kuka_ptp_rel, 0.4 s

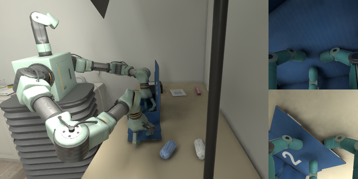R joints 60 47 -67 111 102 -95 -100, 475 -181 792, 12 28 -95, -98 -10 -15, 47, tips 0 -31 132, 29 15 133, -27 15 132. L joints 72 31 -80 92 -131 98 120, 524 112 785, 1 -17 -98, -2 98 -17, 32, tips 0 24 131, 21 -12 133, -21 -12 133. Torso joints 295. Base. Camera 478 -876 1273, -2 95 -32, 100 -1 -9

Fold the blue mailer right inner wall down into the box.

R: PTP_REL {A1 0.38, A2 0.92, A3 1.72, A4 1.88, A5 0.69, A6 1.79, A7 -0.21}
R: GRIP(45.6)
R: SET_index({index_x -1.3, index_y 0.1, index_z -0.5})
L: GRIP(45.0)
L: SET_thumb({thumb_x 0.0, thumb_y 1.0, thumb_z 0.5})
